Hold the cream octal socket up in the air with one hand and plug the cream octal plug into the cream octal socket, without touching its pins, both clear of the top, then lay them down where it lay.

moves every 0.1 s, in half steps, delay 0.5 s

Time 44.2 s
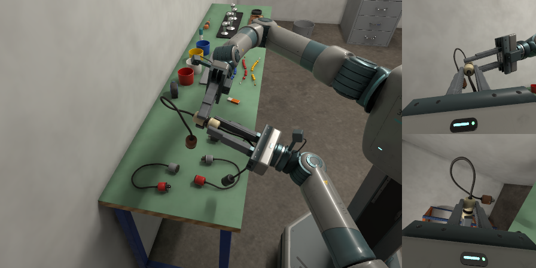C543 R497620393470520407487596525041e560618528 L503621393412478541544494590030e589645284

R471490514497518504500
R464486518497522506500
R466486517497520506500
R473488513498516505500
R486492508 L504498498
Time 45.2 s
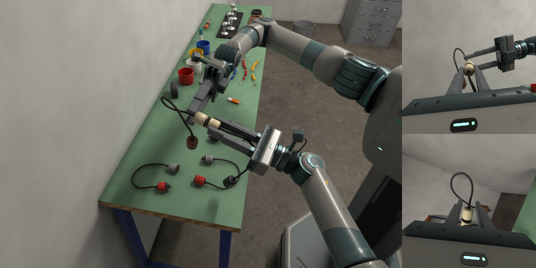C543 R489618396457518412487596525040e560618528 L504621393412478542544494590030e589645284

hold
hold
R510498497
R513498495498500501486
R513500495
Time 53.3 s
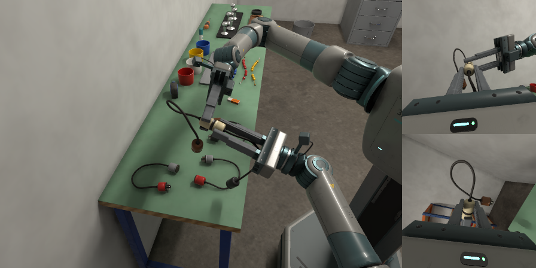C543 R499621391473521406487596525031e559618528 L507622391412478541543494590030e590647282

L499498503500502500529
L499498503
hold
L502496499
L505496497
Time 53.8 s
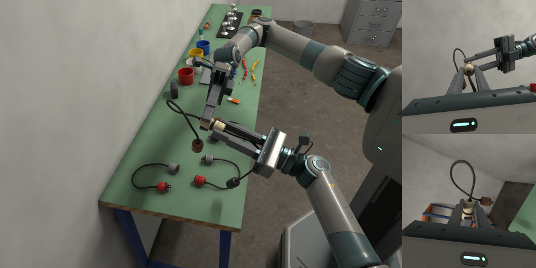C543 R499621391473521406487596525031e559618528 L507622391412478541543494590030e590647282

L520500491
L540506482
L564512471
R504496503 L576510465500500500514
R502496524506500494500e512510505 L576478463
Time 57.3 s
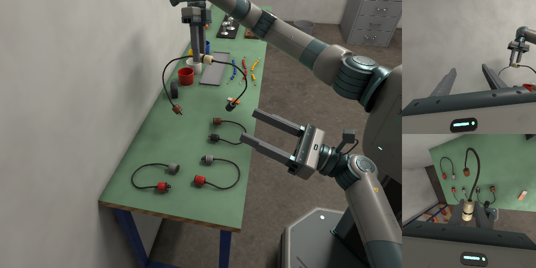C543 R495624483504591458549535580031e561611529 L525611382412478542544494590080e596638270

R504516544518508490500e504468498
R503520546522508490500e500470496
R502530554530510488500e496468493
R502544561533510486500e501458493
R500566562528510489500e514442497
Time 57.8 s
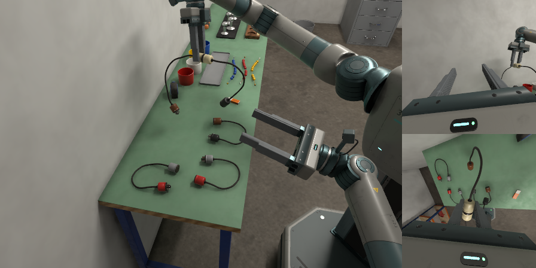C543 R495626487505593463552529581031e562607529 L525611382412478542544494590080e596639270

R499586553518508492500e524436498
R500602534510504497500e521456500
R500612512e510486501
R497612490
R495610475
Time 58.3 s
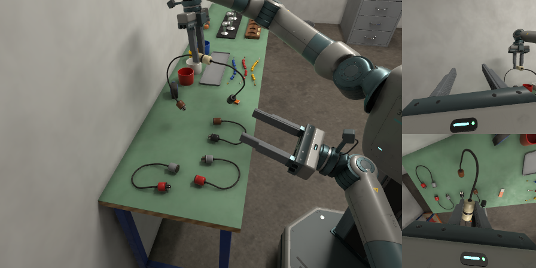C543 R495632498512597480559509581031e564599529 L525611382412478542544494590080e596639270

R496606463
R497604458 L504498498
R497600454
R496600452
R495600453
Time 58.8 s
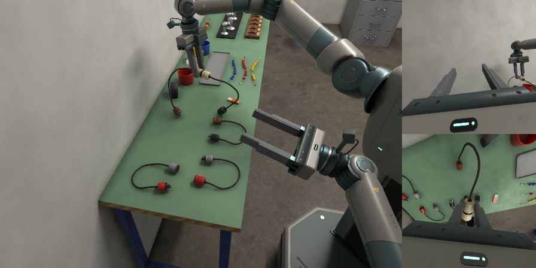C543 R494654504515598488561500579031e567591529 L525611382412478542544494590080e596639270

R495600457
R499594469
R500586479
R501568490
R503550496
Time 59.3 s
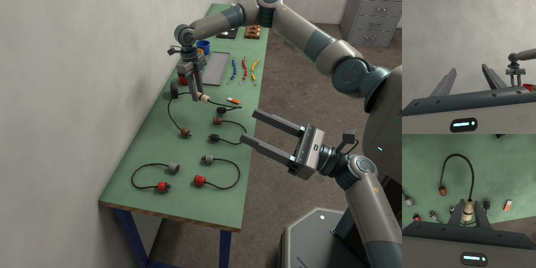C543 R492678495515598488561500579031e563598528 L525611381412478542544494590080e596639270

R504534498
R504524498
hold
hold
hold
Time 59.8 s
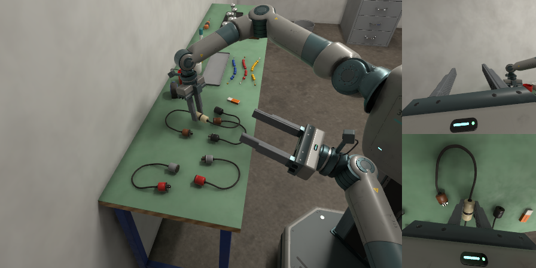C543 R491698489515598488561500579031e557607526 L525611381412478542544494590080e596639270

hold
hold
R503496501
R501496502
hold
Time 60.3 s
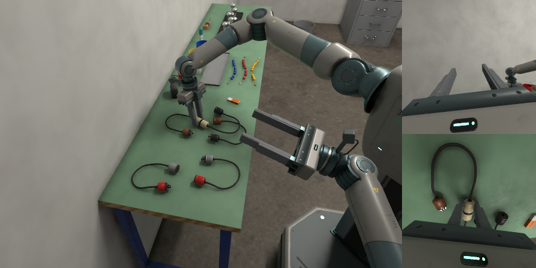C543 R491704489515598488561500579031e557609526 L525611381412478542544494590080e596639270

hold
hold
R502498499500500500527
hold
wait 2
R503488501501500502503
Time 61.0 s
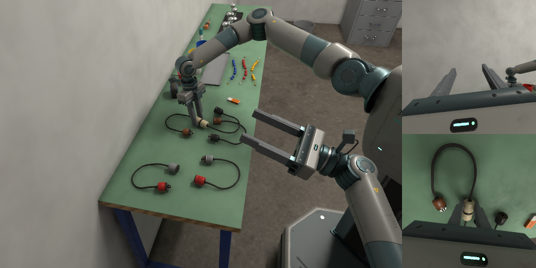C543 R491704489515598488561500579031e556609526 L525611381412478542544494590080e596639270

R499466503
R497436506500500500506
R495404507
R494384506500500500505
R496372505
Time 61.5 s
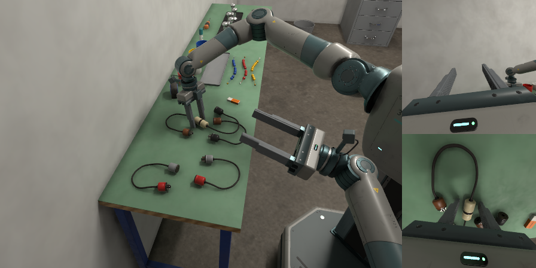C543 R491704489515598488561500579061e556609526 L525611381412478542544494590080e596639270

R497376504500500500503
R500394504
R499422503
R501456502
hold
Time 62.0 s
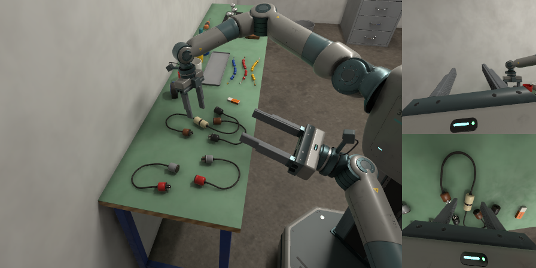C543 R490687490515598488561500579072e558605527 L525611381412478542544494590080e596639270

hold
hold
hold
hold
hold
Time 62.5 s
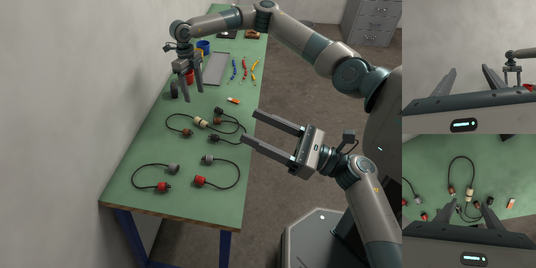C543 R489669491515598488561500579075e560602527 L525612381412478542544494590080e596639270

hold
hold
hold
hold
hold
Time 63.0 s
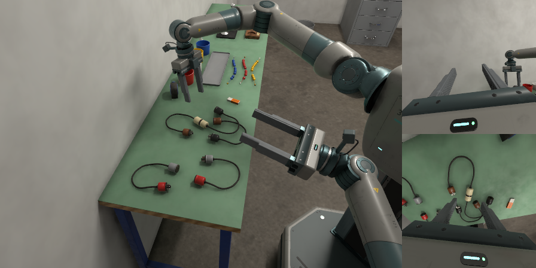C543 R489669491515598488561500579075e560602527 L525611381412478542544494590080e596639270

hold
hold
hold
hold
hold
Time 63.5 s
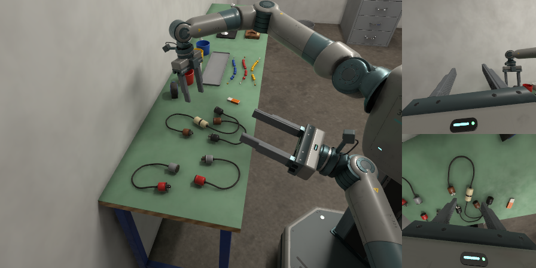C543 R489669491515598488561500579075e560602527 L525611381412478542544494590080e596639270

done
